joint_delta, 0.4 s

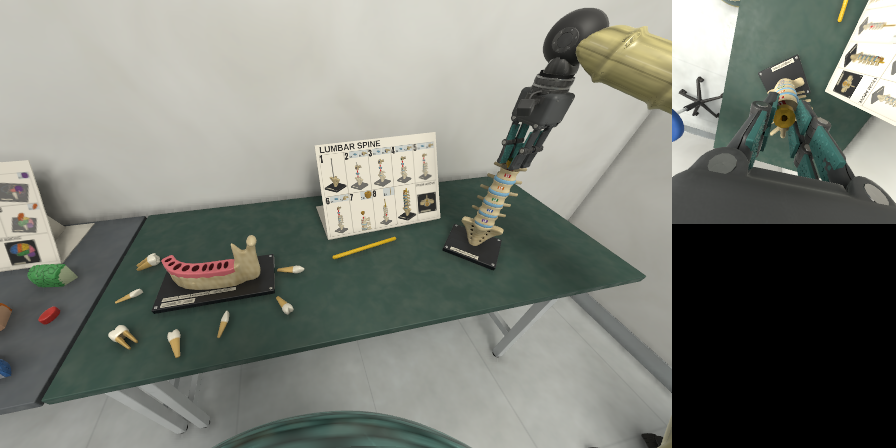R joints 132 69 68 100 -73 -105 -71, 654 -494 311, 0 0 -100, 98 19 0, 24. Torso joints 504. Base. Head -6 40. Camera 135 -10 582, 76 -8 -65, -10 -99 0

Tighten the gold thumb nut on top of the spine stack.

R523496471500509508983476 B500500500
